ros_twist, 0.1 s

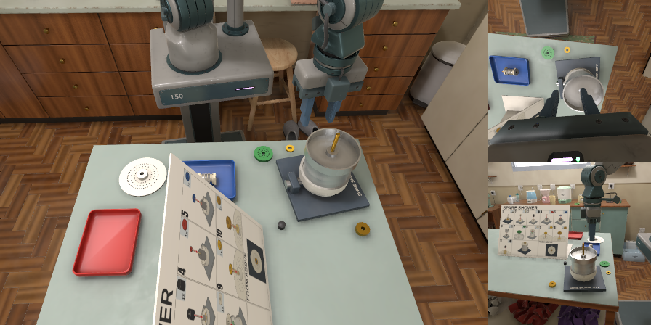R 488 209 196, 1 0 -100, -3 100 0, 41. Base. Camera 892 -24 627, -59 13 -80, 20 98 1

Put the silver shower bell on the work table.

twist: {linear: {x: 0.067, y: 0.078, z: 0.024}, angular: {x: 0.00, y: 0.00, z: 0.00}}
gripper: {position: 0.041}
cmd_vel: {linear: {x: 0.000, y: 0.000}, angular: {z: 0.00}}
